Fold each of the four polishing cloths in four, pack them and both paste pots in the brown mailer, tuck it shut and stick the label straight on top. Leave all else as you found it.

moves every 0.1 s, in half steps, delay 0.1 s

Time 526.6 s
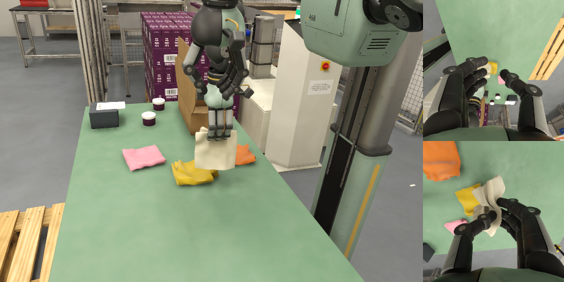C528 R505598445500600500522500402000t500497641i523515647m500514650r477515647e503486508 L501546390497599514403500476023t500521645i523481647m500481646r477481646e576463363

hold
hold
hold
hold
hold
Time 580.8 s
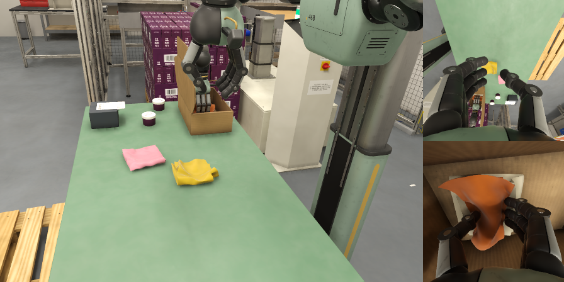C528 R493639578501600493526493404045t500466645i523528646m500528647r477529646e533515617 L501546391497599513403500477023t500521645i523481647m500481646r477481646e575463363

R503498493502500501500t500517497i500492499m500492498r500493499
Rt500519495i500491498m500491498r500492498
Rt500512497
Rt500504500i500496500m500496500r500496500
Rt500499502
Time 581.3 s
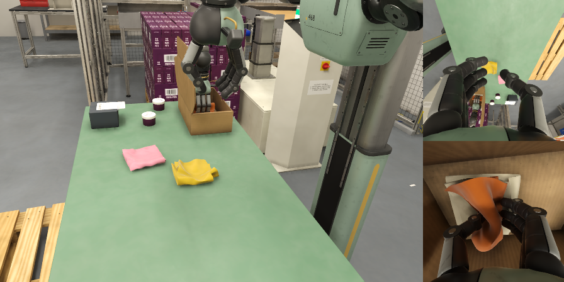C528 R493639577501600494526494404018t500483641i523519645m500518645r477521645e533515617 L501546391497599513403501477023t500521645i523481647m500481646r477481646e575463363

Rt500497502m500499501r500499501
Rt500497502
Rm500500501
Rm500499501
R502494501t500507498i500495499m500495499r500495499
R502488501498500499500t500517493i500490497m500490497r500490497
R501488503496500499500t500524489i500486496m500486495r500486496
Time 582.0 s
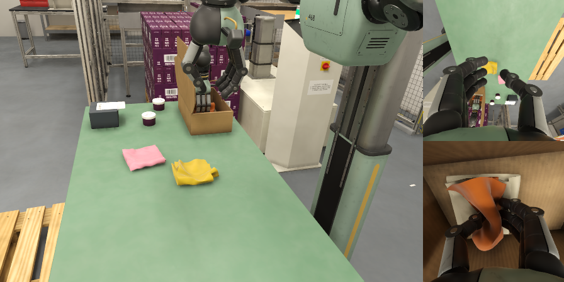C528 R493639577501600494526494404015t500483643i523516645m500515646r477517645e533515617 L501546391497599513403501477023t500521645i523481647m500481646r477481646e575463363

R502490505496500499500t500520490i500488496m500488496r500488496
Rt500516492i500490497m500488496r500491497
Ri500492498m500486496r500493498
Rt500515493m500486495r500493498
hold
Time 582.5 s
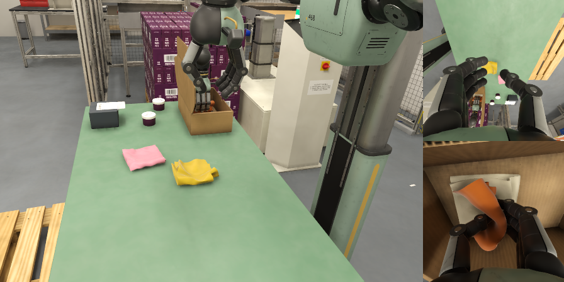C528 R493637578502600492526491404003t500492640i523506643m500513646r477507643e535515618 L501546391497599513403501477023t500521645i523481647m500481646r477481646e575463363

Rt500514493m500486495r500494498
Rt500512494i500495498m500487495
Rt500511495i500496499m500488496r500496499
Rt500509496m500489496r500497499
Rt500508497i500497499m500489497
Rt500507498m500490497r500498500
Rt500506498i500498500m500491497
Rt500505498i500499500r500499500
Rt500503499i500499500m500492497r500499500
Rt500502500i500499500m500493498
R501496498t500499501i500501501m500494499r500501501
R501488498t500499501m500495499
R503476499t500499501
R503460497r500501500
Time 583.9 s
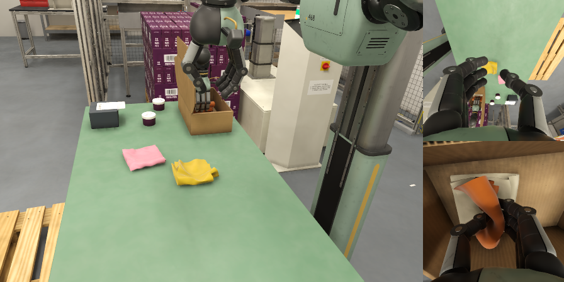C528 R493636578502600492526491404005t500489643i523508646m500512648r477509646e535514618 L501546391497599513403501477023t500521645i523481647m500481646r477481646e575463363

R504448491t500499500
R506442490t500499500
R505444487
R507444483i500501500
R508446480502500501500m500498499
